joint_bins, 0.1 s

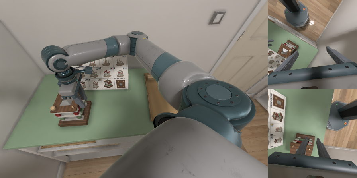R joints 79 31 -78 119 84 -100 37, 509 -99 1007, 1 0 -100, -76 65 -1, 38. L joints 101 47 -70 102 -76 115 -121, 562 291 1240, 0 0 -100, 0 100 0, 128. Torso joints 766. Base. Head -46 50. Camera 110 -54 1486, 44 -46 -77, -72 -70 0

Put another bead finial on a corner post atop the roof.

127 140 128 139 129 130 127 76 128 128 128 128 128 128 128 255 128 128 128 128 128 128
